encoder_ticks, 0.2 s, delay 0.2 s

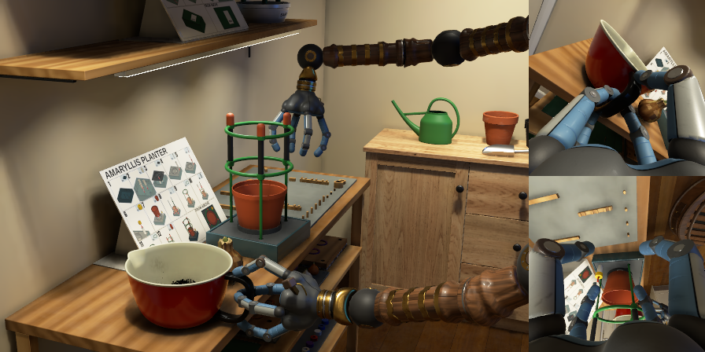R joints 42 75 -85 61 88 -80 -107, 852 -329 229, 5 25 -97, -57 80 18, 109, tips 0 -65 179, 64 0 179, 0 64 179, -64 0 179. L joints 90 44 -127 90 -84 -35 -51, 726 382 80, 100 0 -9, 9 0 100, 99, tips 0 53 178, 6 0 176, 0 -66 178, -6 0 176. Torso joints 492. Base. Camera 159 1659 775, 36 -89 -29, -93 -37 0
2521,2903,1079,2741,3047,1143,829,109,0,-65,179,64,0,179,0,64,179,-64,0,179,3068,2549,599,3071,1096,1655,1467,99,0,53,178,6,0,176,0,-66,178,-6,0,176,492,0,0,2048

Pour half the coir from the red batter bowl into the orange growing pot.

2522,2903,1079,2743,3046,1143,830,109,0,-64,179,64,0,179,0,64,179,-64,0,179,3074,2552,600,3084,1107,1658,1453,85,0,10,158,-43,0,126,0,-3,150,43,0,125,492,0,0,2048
